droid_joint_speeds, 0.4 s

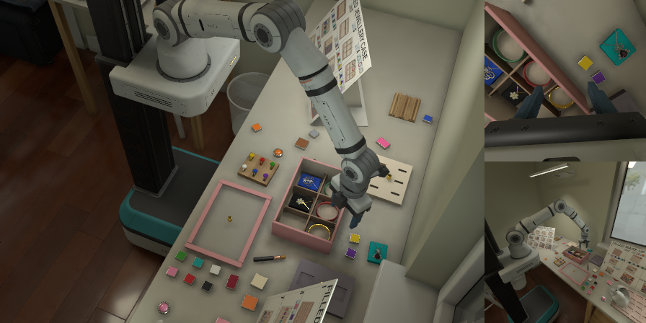R joints 22 58 79 0 43 -76, 649 -235 99, -1 1 -100, 82 -58 -1, 70. Torso joints 581. Base. Camera 677 -993 1279, -24 55 -80, 92 39 0

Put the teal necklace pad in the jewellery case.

[-0.02, 0.42, -0.87, -0.01, 0.44, -1.12, 0.37, 0.000, 0.000, 0.000, 0.000]
